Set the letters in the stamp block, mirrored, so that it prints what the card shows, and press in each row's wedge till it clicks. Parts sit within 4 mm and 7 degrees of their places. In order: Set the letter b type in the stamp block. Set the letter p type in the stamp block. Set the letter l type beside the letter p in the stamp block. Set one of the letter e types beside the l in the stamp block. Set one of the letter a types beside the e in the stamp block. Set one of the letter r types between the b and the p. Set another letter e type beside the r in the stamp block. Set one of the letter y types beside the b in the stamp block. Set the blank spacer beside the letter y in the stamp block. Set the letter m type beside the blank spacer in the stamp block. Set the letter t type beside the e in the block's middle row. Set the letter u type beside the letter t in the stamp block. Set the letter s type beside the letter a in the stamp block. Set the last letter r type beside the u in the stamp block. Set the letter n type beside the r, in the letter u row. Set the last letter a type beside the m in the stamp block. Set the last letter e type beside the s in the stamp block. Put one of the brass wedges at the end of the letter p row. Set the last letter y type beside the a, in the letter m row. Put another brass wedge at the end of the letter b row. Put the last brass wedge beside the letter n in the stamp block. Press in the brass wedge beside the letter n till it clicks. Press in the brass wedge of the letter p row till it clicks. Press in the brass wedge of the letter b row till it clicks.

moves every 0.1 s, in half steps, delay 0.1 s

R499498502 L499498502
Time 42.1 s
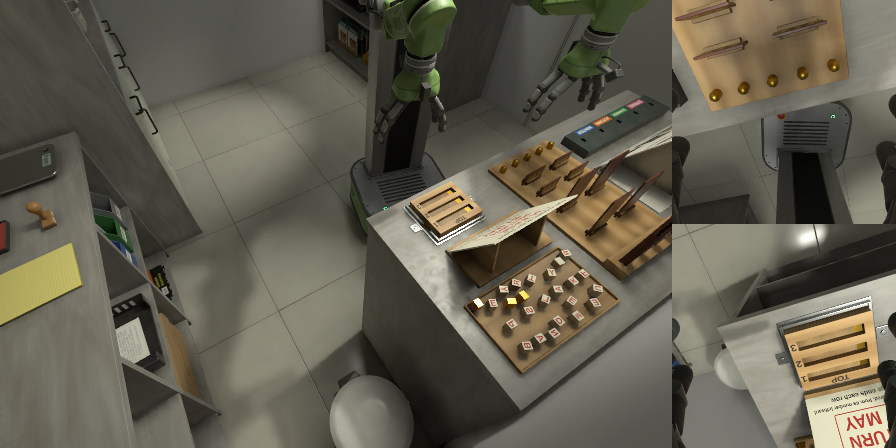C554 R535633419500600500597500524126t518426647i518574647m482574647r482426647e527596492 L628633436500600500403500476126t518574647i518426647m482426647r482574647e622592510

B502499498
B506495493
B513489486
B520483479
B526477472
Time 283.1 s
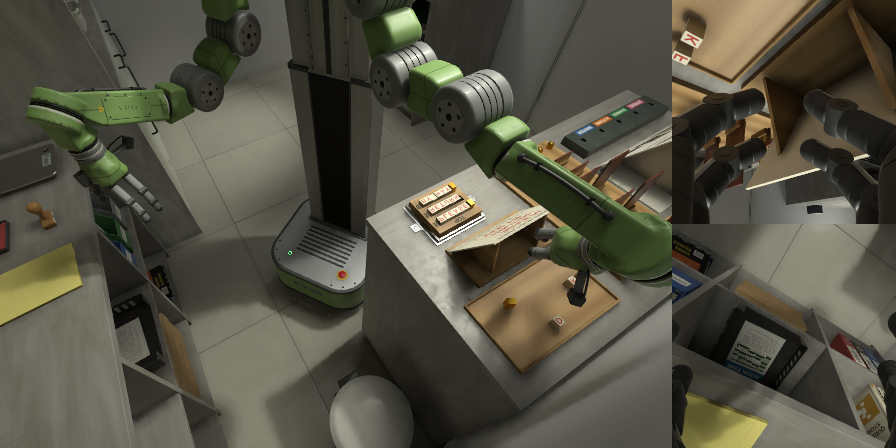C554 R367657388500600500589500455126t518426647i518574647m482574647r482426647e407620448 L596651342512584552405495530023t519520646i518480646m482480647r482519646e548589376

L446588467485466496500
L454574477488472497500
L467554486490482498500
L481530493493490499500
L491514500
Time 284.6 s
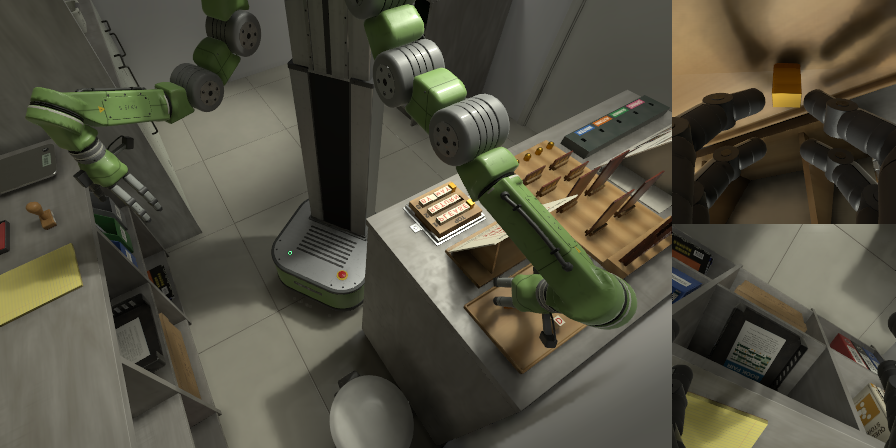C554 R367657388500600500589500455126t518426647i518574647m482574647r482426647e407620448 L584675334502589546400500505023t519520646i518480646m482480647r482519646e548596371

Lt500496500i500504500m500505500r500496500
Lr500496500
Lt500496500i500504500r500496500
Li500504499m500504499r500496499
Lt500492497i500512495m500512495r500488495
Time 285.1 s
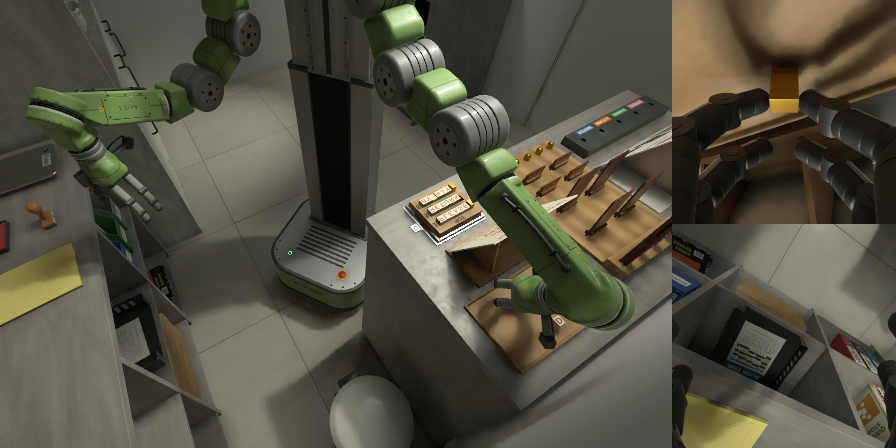C554 R367657388500600500589500455126t518426647i518574647m482574647r482426647e407620448 L584675334502589546400500505016t519516646i518484646m482485646r482515646e548596370

Lt500486494i500521491m500520491r500481491
Lt500484493i500523490m500520490r500481491
L500496504t500483492i500523489m500515492r500485493
L508488507497504503500t500484493i500522491m500514494r500487494
L518476511497508508500t500485494i500520492m500512495r500488495
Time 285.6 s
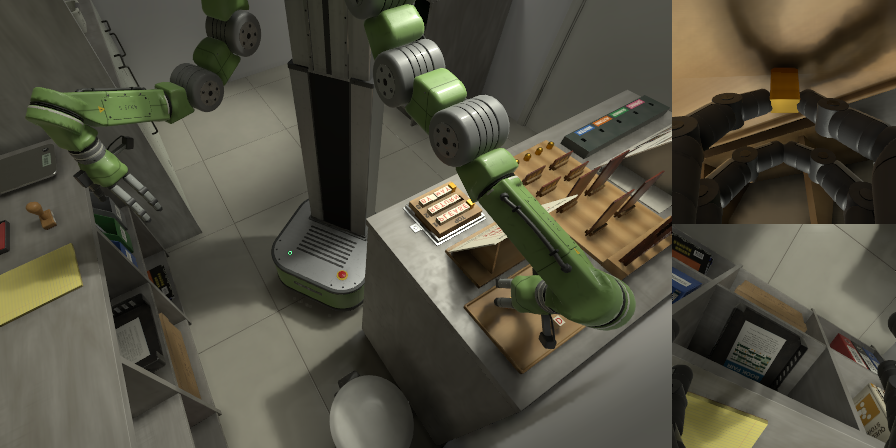C554 R367657388500600500589500455126t518426647i518574647m482574647r482426647e407620448 L585675334502589545400500505012t519514646i518486645m482495643r482506642e548596371

L537456518495518513500t500486494i500519492m500511495r500489495
L554440526493528519500t500488495i500518493m500509496r500491496
L565426532491536524500t500490496i500515494m500507497r500494497
L571418536492540526500t500492496i500512495m500504498r500496498
L572416538493544523500t500493497i500511496m500503499r500498499
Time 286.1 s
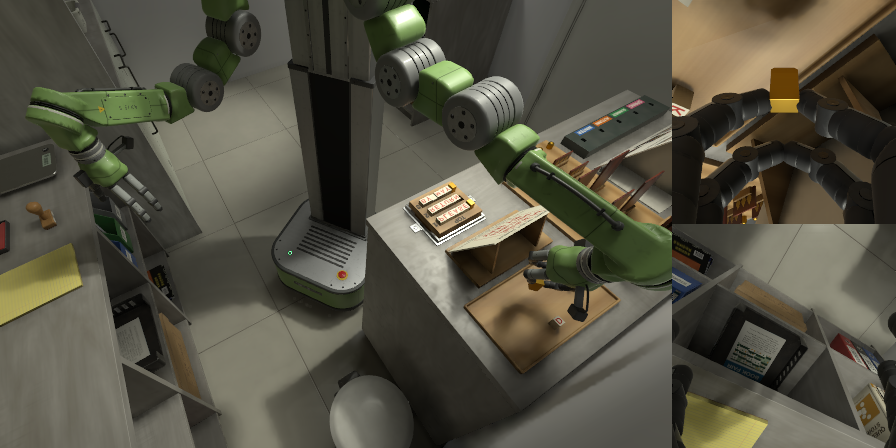C554 R367657388500600500589500455126t518426647i518574647m482574647r482426647e407620448 L598661340497592539406485530013t519514646i518485646m482495643r482506643e554592376

L568416539496546520500t500493498i500509497m500502500r500498500
L559416543500548511500t500492497i500511496m500503498r500497499
L547418551503550503500t500491497m500505498r500495499
L523428566505548491500t500493497i500509497m500502499r500497499
L501440579504544480500t500494498i500507498m500501500r500499500
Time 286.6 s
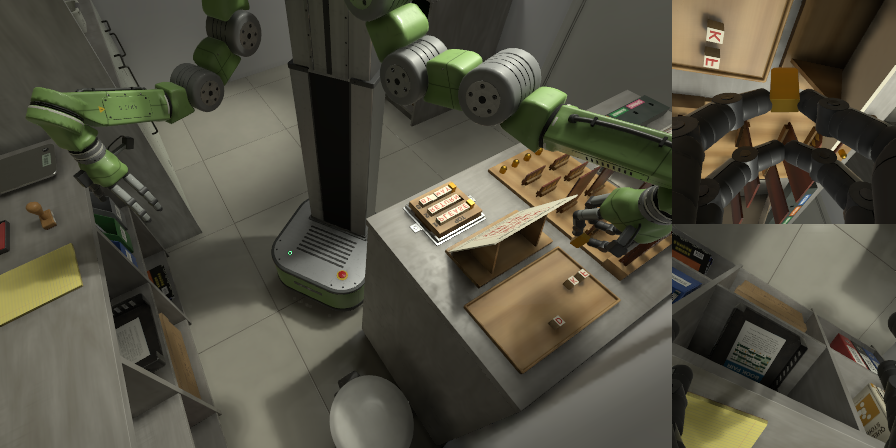C554 R367657388500600500589500455126t518426647i518574647m482574647r482426647e407620448 L615639351505592538430476567013t519515646i518485646m482494644r482507644e560585383

L480456586503536477500t500496498i500506498m500499500r500501500
L465470584503528477500t500497499i500504499m500497501r500503501
L456492582502522479500t500498499i500503499m500497501r500504501
L447512581500516485500t500496498i500505498m500499500r500502500
L440534580499510487500t500495498i500507497m500501499r500499499
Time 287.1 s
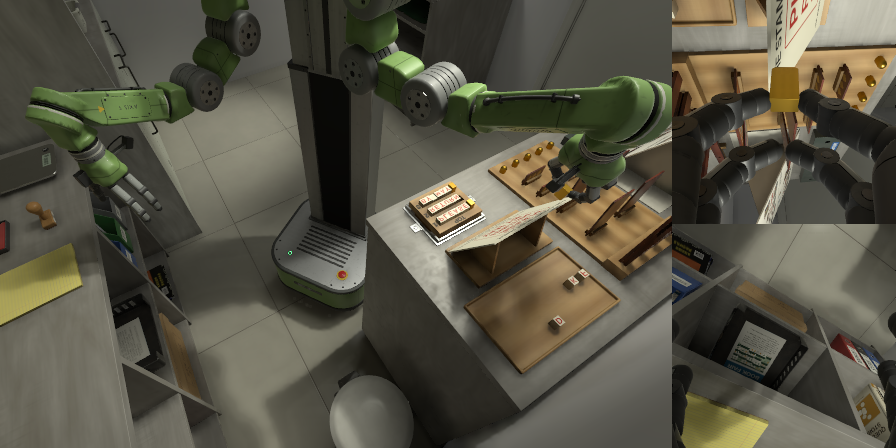C554 R367657388500600500589500455126t518426647i518574647m482574647r482426647e407620448 L608631373534588533450488586015t519515646i518484647m482491645r482510645e540601404

L433552576496506491500t500493497i500510496m500505498r500495498
L432564573496502495500t500490496i500514494m500508496r500491496
L432570568493498499500t500487495i500518493m500511495r500489495
L431576562492496501500t500488495i500517493
L432576559494496501500m500509496
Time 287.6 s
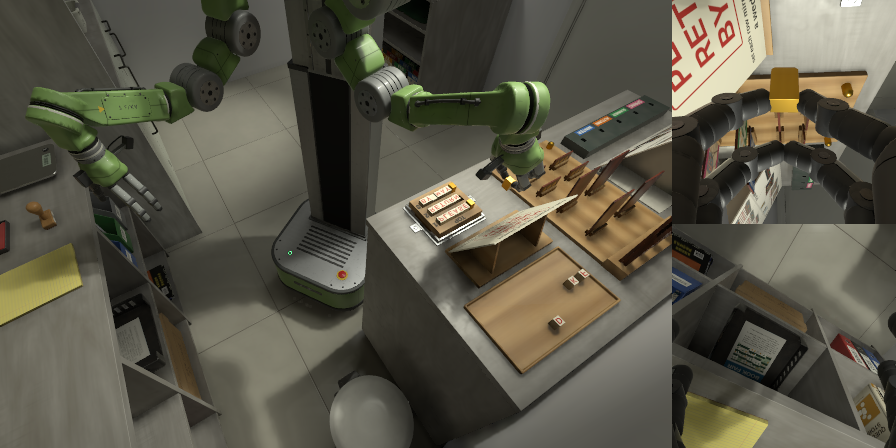C554 R367657388500600500589500455126t518426647i518574647m482574647r482426647e407620448 L590646392541587526453496588013t519514646i518485646m482495643r482506643e518616427

L439570554494496501500t500490496i500516494m500507497r500493497
L444564547495496502500i500515494m500506497
L461546535496498502500i500514495m500506498r500494498
L477528521498498501500t500491497i500513495m500505498r500495498
L490514511
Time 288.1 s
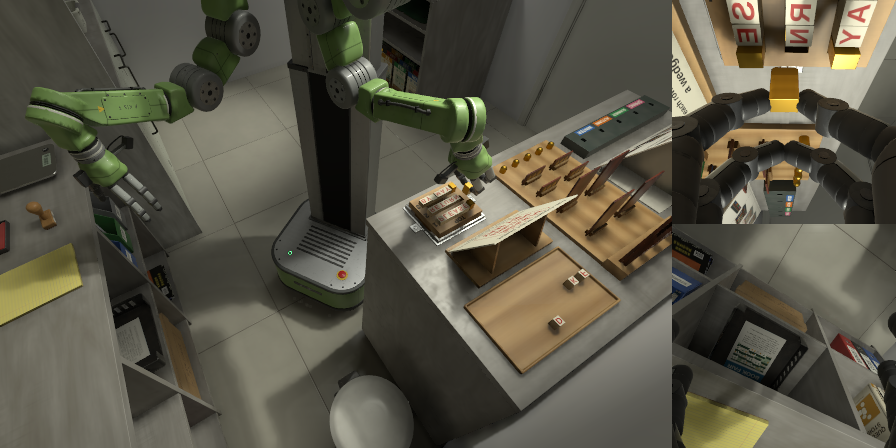C554 R366657388500600500589500455126t518426647i518574647m482574647r482426647e407620448 L576662404540589523451500587013t519514646i518485646m482495643r482507643e502619446

Lt500492497i500512495m500504498r500496498e501550497
L501500502t500493497i500510496m500502499r500498499
Lt500494498i500509497m500501500r500499500
Lt500495498i500507497m500499500r500500501
L497500503
L495502504t500496498i500506498m500499500r500501500
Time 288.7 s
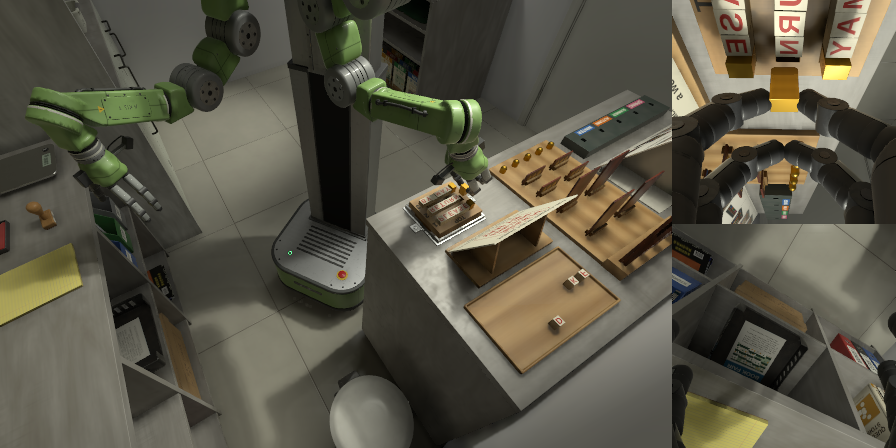C554 R366657388500600500589500455126t518426647i518574647m482574647r482426647e407620448 L575663404540589523450500587014t519515646i518485646m482494644r482508644e501619448

L497510503500502500500r500501500
L498518501
L500518500t500493498i500510497m500504499r500496499
L501514502t500490496i500515494m500508496r500492496
L501512502r500492496
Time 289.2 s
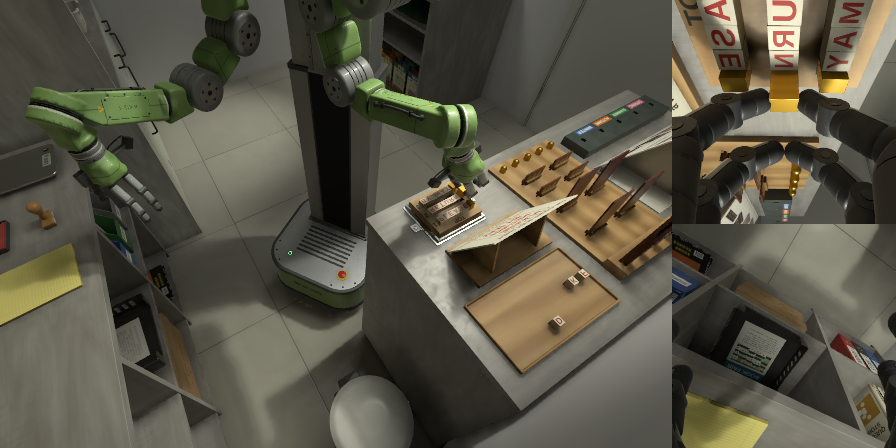C554 R366657388500600500589500455126t518426647i518574647m482574647r482426647e407620448 L574666405540589523451500587014t519515646i518485646m482493644r482508644e500620449

L501510502t500492497i500512495m500505498r500495498
L501508502t500493497i500511496m500503499r500497499
L501506502i500510496m500502499r500498499
Lt500494498i500509497m500502500r500498499
Lm500501500r500499499
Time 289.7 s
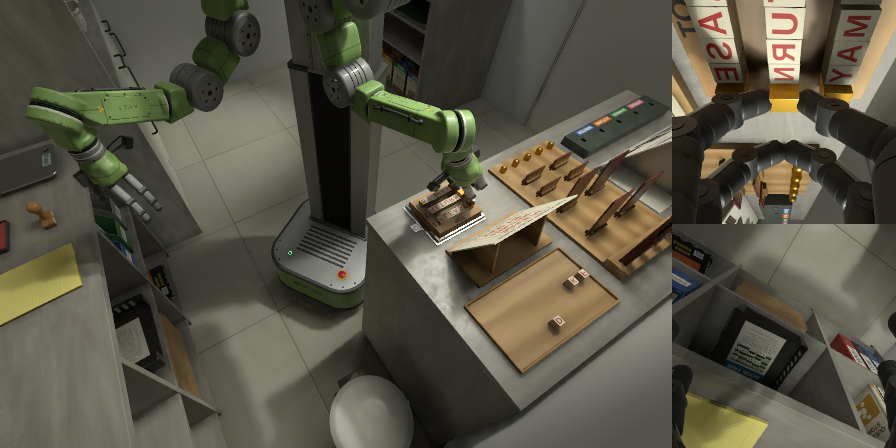C554 R366657388500600500589500455126t518426647i518574647m482574647r482426647e407620448 L574669405540589523451500587013t519514646i518485646m482494643r482507644e500620449

L501500502
Li500508497
Lt500495499i500506498m500501500r500499500
Lt500498499i500503499
Lt500501500i500499500m500499500r500501500
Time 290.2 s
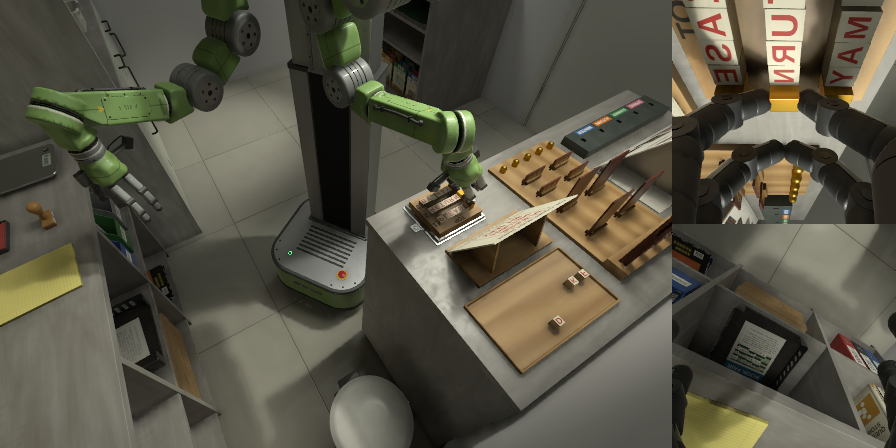C554 R366657388500600500589500455126t518426647i518574647m482574647r482426647e407620448 L574669405540589523451500587014t519515647i518485646m482494644r482508644e500620449

Lt500501500i500499500r500501500
Lt500502500i500498500m500498500r500502500
Lt500502500i500498500m500497500r500503500
Lt500503500i500497500m500497500r500503500
Li500497500
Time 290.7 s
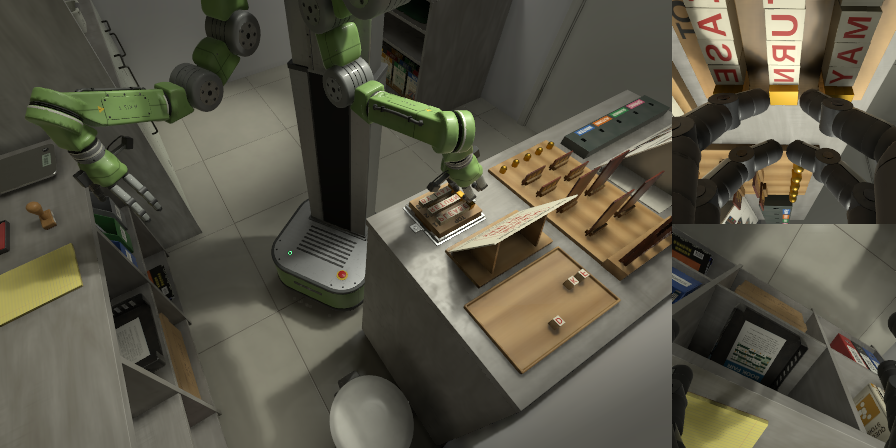C554 R366657388500600500589500455126t518426647i518574647m482574647r482426647e407620448 L574669405540589523451500587018t519517647i518483646m482491644r482510644e500620449

Lt500502500i500497500
Li500497500m500499500
Lt500502500i500497500
L501496502i500496501
L501490502
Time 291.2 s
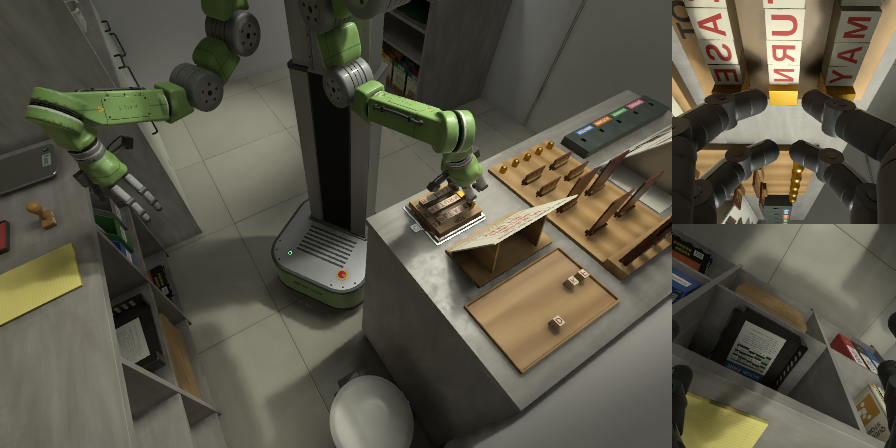C554 R366657388500600500589500455126t518426647i518574647m482574647r482426647e407620448 L574669405540589523451500587021t519518646i518481646m482489644r482512644e500620449

L501486502t500502500i500498501
L501486502498500501500t500499500i500501500m500497502r500503502
L503486501t500496500i500505500m500500502r500500502
L503486501
L502494499t500496500i500505500m500503501r500497501
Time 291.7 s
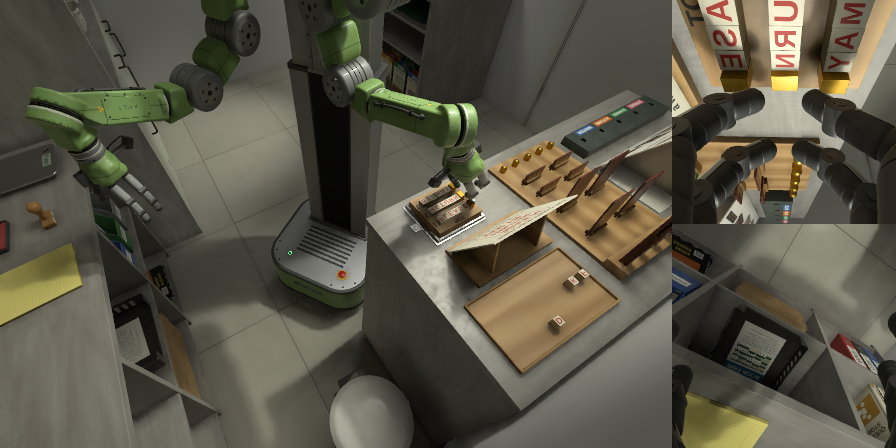C554 R366657388500600500589500455126t518426647i518574647m482574647r482426647e407620448 L574666404540589522451500587020t519517646i518481647m482488646r482513646e500620449

L502502499500498500500t500496500i500505500m500504500r500496500
L502504499t500496500i500505500m500504500r500496500
Lt500496500i500505500m500505500r500495500
Lt500496500i500505500m500504500r500496500
L501500502t500496500i500505500r500495500
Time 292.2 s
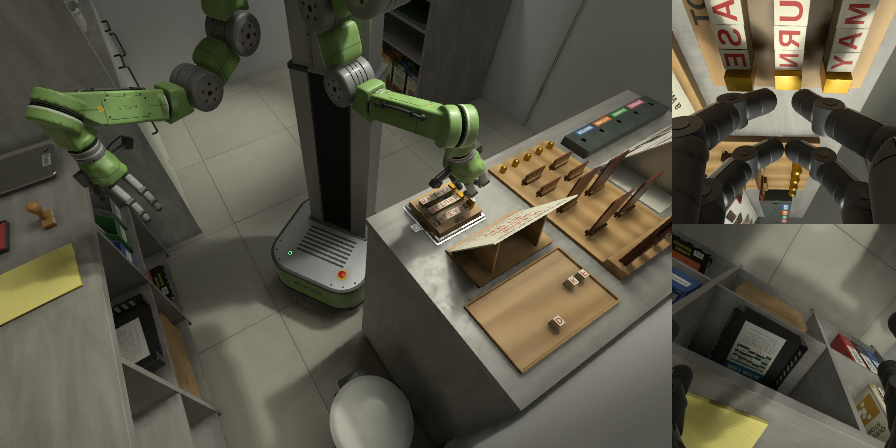C554 R366657388500600500589500455126t518426647i518574647m482574647r482426647e407620448 L574666404539589522450500587007t519511646i518488647m482493647r482508647e501620448

L501506502t500496500i500505500r500496500
L501514502t500496501i500506500
L503520503t500498500i500502499r500498499
L503520503t500496498i500507497m500509497r500491496
L504528505t500490495i500516492m500518491r500482491
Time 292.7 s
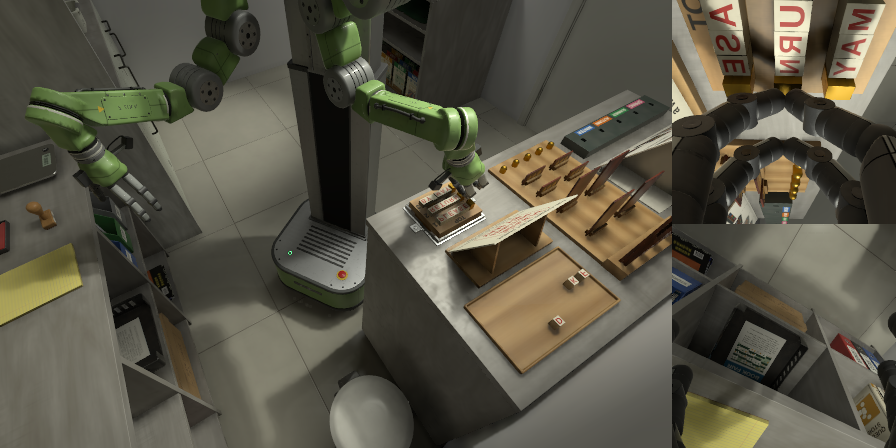C554 R366657388500600500589500455126t518426647i518574647m482574647r482426647e407620448 L575667404540589522450501587000t518507647i518493647m482493647r482506647e501620448

L504536505t500484492i500525487m500526486r500474486
Lt500484492i500525487m500526485r500474485
hold
L499522503i500523488
L497512503
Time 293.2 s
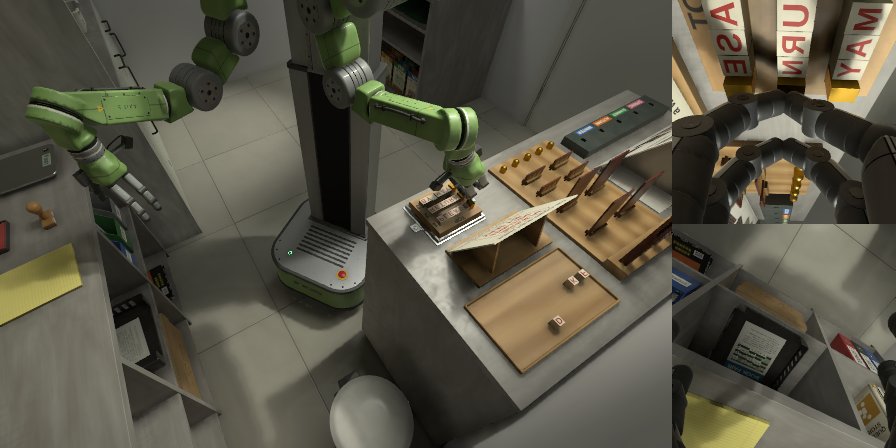C554 R366657389500600500589500455126t518426647i518574647m482574647r482426647e407620448 L575668404540589521450502587000t517505645i518495645m482495647r482505647e501621448

L496500502
L496490502
L505482491
L512480479i500523487
L517492470
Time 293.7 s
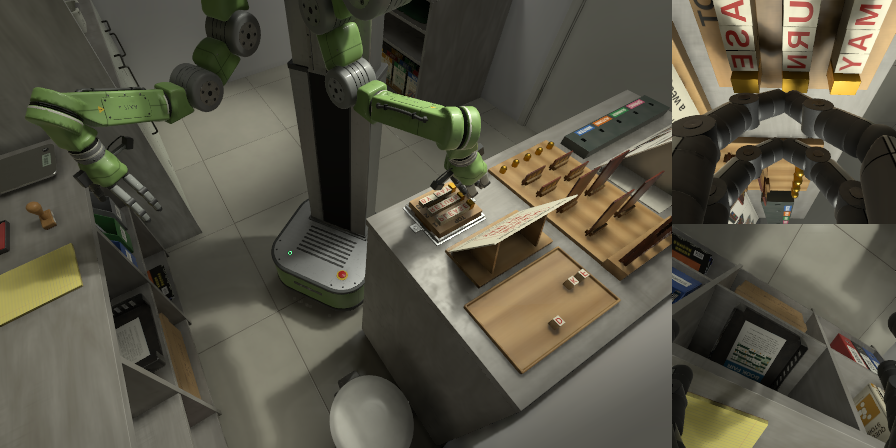C554 R366657388500600500589500455126t518426647i518574647m482574647r482426647e407620448 L576666402539589522450500587000t518505645i518495646m482495647r482505647e501620447

L522506466
L516512477
L506514493
L502516504m500525485r500475485
L502520505t500491496i500515493m500517491r500483491
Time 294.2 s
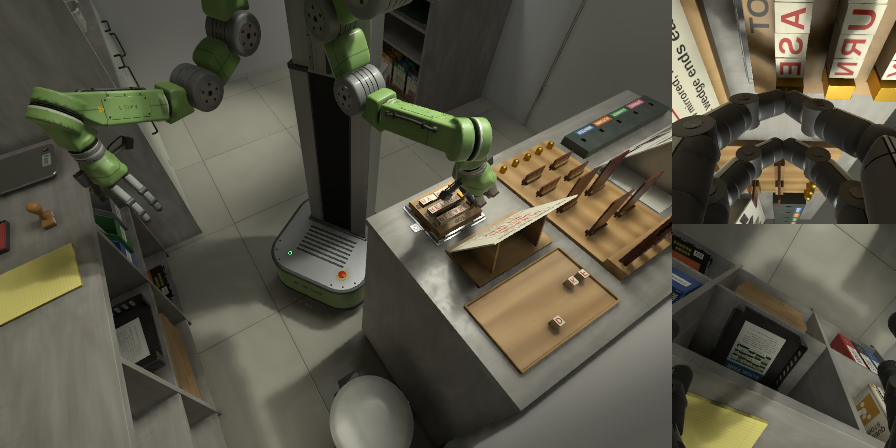C554 R367657388500600500589500455126t518426647i518574647m482574647r482426647e407620448 L579668396539589523450500587000t518505645i518495645m482495647r482505647e506621442

L502526505t501488493i500520489m500522487r500478487
L504534505t501486492i500522487m500525485r500475485
L504534505
L504532505t501484493i500522488m500526485
L502522505
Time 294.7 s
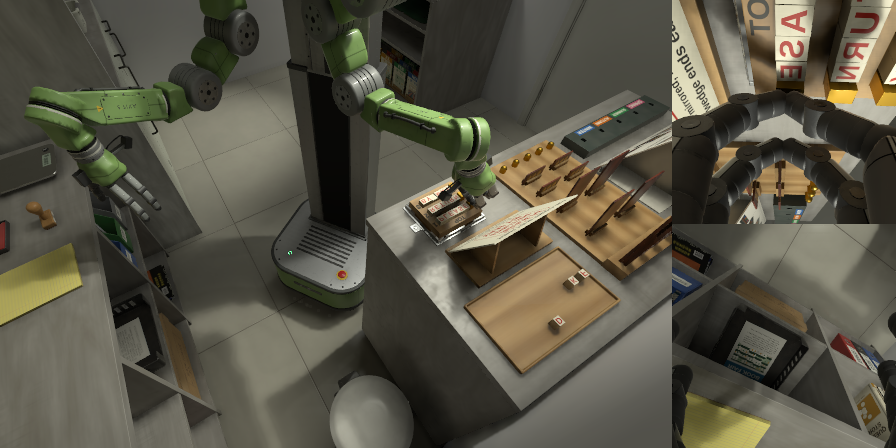C554 R366657389500600500589500455126t518426647i518574647m482574647r482426647e407620448 L579668396540589521450501587000t518506644i518495644m482495647r482505647e507622441

L502510504
L499500503
L497490503i500523488
L493482514
L486480528t500485492
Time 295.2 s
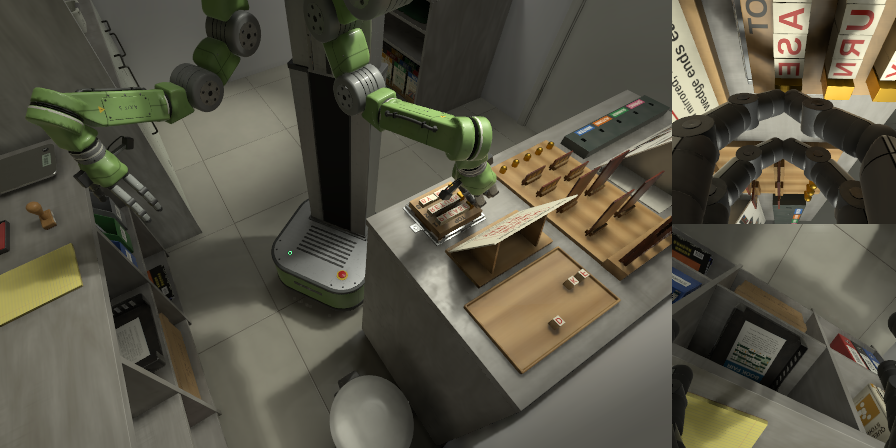C554 R367657388500600500589500455126t518426647i518574647m482574647r482426647e407620448 L579667397539589522450500587000t519505645i518495645m482495647r482505647e506621442

L475488546
L467496559
L470504555
L476510544
L488514527t500488493i500520489m500522487r500478487
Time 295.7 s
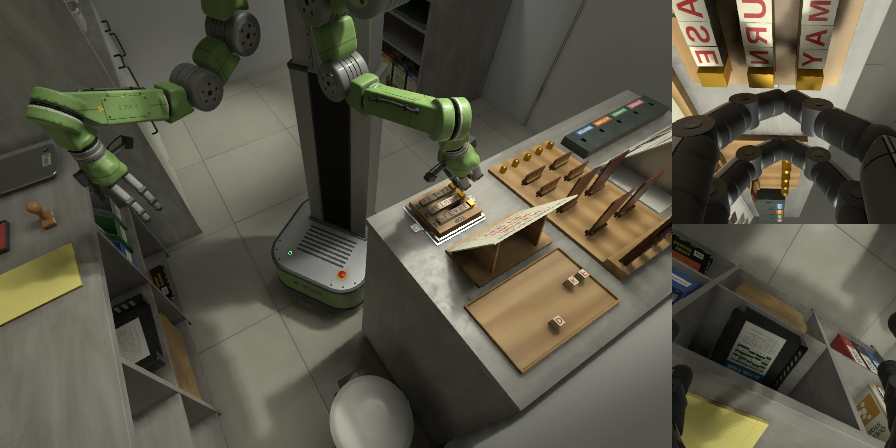C554 R366657388500600500589500455126t518426647i518574647m482574647r482426647e407620448 L571665409539589522450501587000t518505645i518495646m482495647r482505647e497618452

L498514510t500495497i500510495m500512494r500488494
L503518503t500500499i500503499m500505497r500496497
L503522503t500500499i500502499m500504497
L503526503t500497499i500505498m500508496r500492496
L504532505t500490496i500514493m500517491r500482491
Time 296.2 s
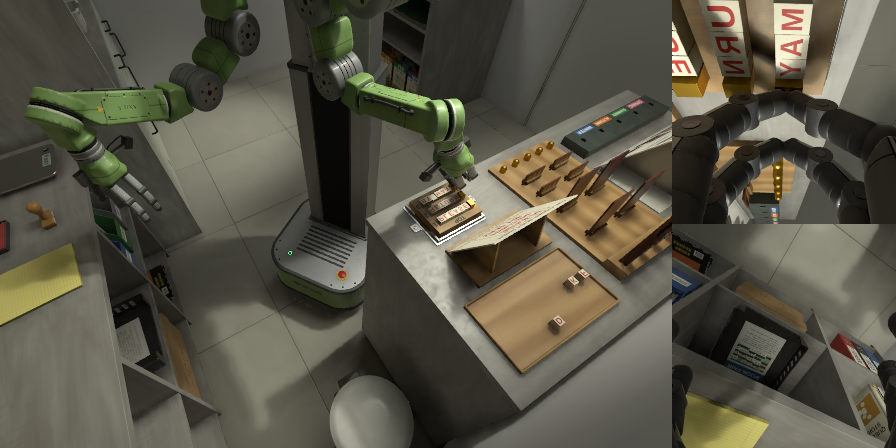C554 R366657388500600500589500455126t518426647i518574647m482574647r482426647e407620448 L570668411540589522450501587000t518507645i518495645m482494646r482506646e494618454

L504534505t500485493i500522488m500525486r500475486
Lt500484493r500475486
L503522503i500522489m500525486
L502510504t501485494
L499500503
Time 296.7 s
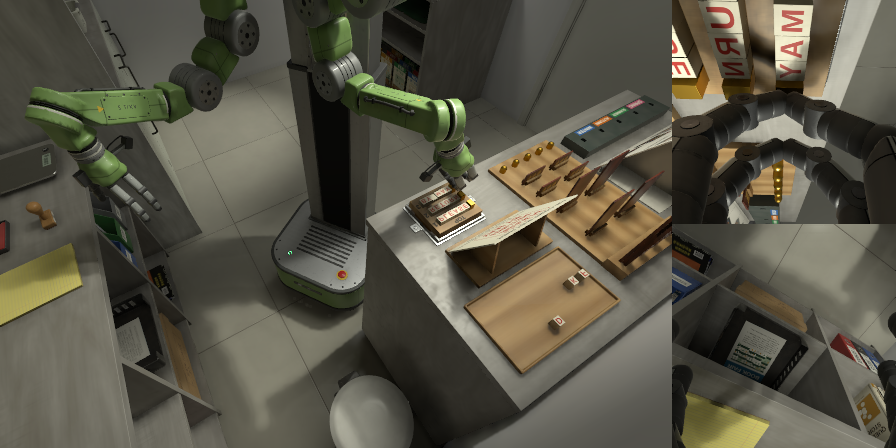C554 R366657388500600500589500455126t518426647i518574647m482574647r482426647e407620448 L571668411539590522450501587000t517506644i518495644m482495646r482505646e494619453

L499490503t501485493m500525486r500475486
L501488502i500523488
Lt500486493i500521489m500523488r500477488
Lt500485492i500523487m500525486r500475486
hold
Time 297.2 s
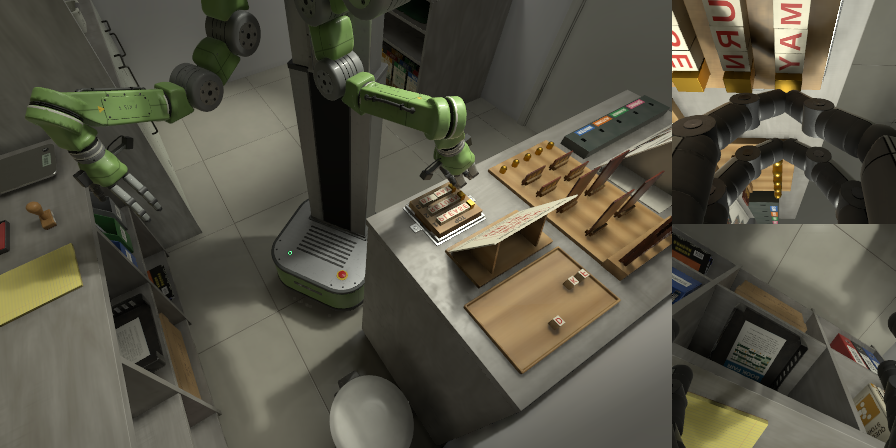C554 R366657388500600500589500455126t518426647i518574647m482574647r482426647e407620448 L570666411539589522450500587000t518506645i518495645m482495646r482505646e494618454

hold
hold
hold
L501484502t500489494i500517490m500520489r500480489
L500466500498498501500t500507499i500497498m500499497r500501497
L496442491495496504500t500527502i500473502m500474501r500526501
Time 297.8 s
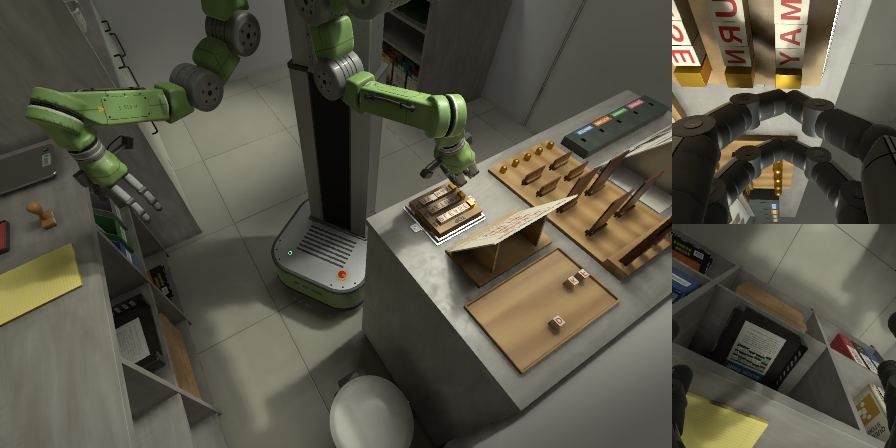C554 R366657388500600500589500455126t518426647i518574647m482574647r482426647e407620448 L570664411539589522450500587000t518506645i518496645m482495646r482505646e494618454

L490426478492490510500t500533501i500465502m500466500r500535500
L481436458484482518500t500525501m500470501r500530501
L474458437478474523500e544496452
L467480423475468531500m500494500r500505500e544486452
L463498418474466536500i500498500m500499500
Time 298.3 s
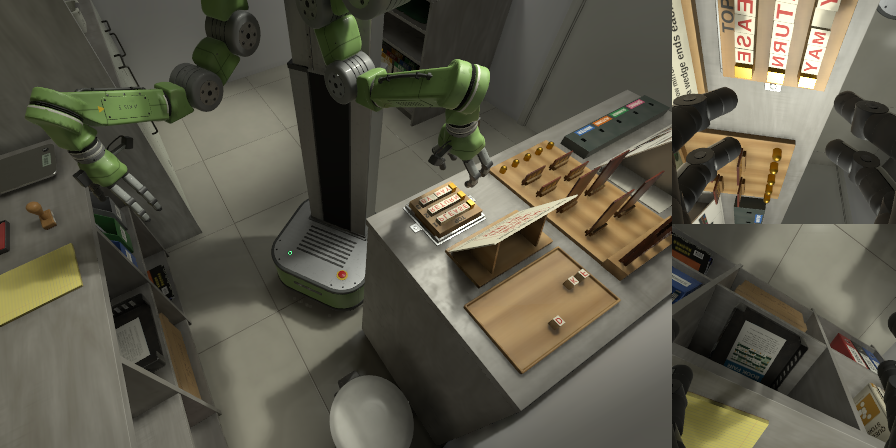C554 R366657388500600500589500455126t518426647i518574647m482574647r482426647e407620448 L565650400523596514437504577061t518539647i518462647m482462646r482538646e501616447

L471508436480472529500t500499500e525486469
L481510463487482519500i500501500e517510479
L491506484m500501500r500499500e507508490
L498502496497498503500e501500497
L500500500
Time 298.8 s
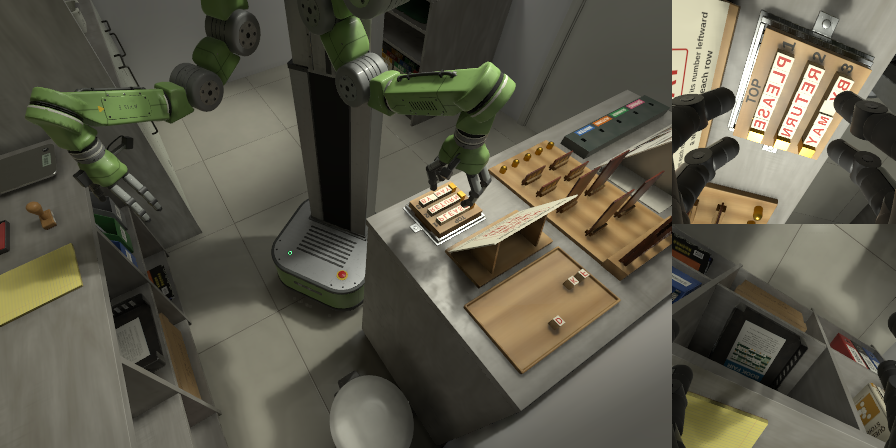C554 R367657388500600500589500455126t518426647i518574647m482574647r482426647e407620448 L558652387504600504424500565061t518539647i518461647m482461647r482539647e508614439

hold
hold
hold
hold
hold
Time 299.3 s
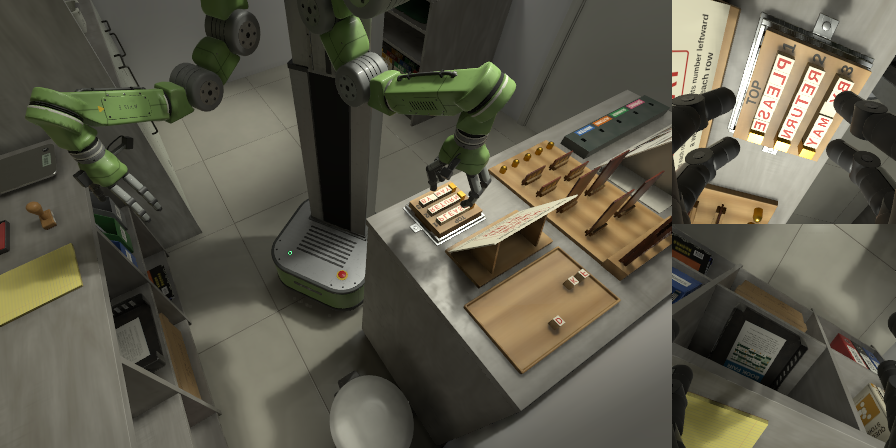C554 R366657388500600500589500455126t518426647i518574647m482574647r482426647e407620448 L558651387503600504424500565061t518539647i518462647m482462647r482538647e508613439

hold
hold
hold
hold
hold
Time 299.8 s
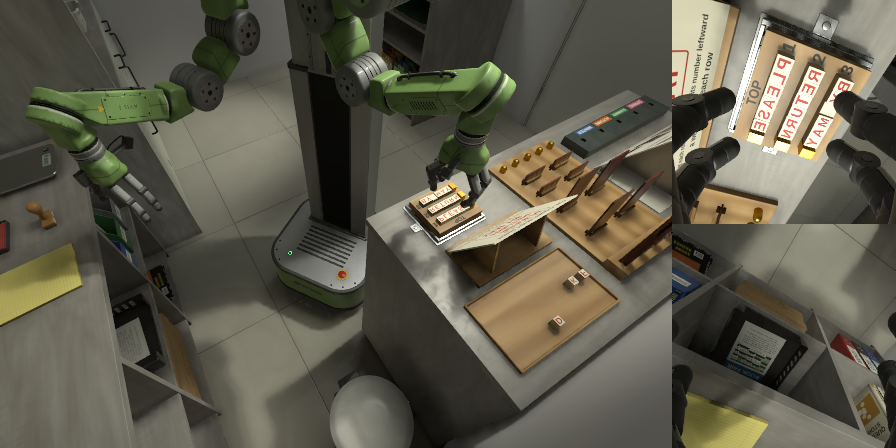C554 R366657388500600500589500455126t518426647i518574647m482574647r482426647e407620448 L558651387503600504424500565061t518539647i518462647m482462647r482538647e508613439

done
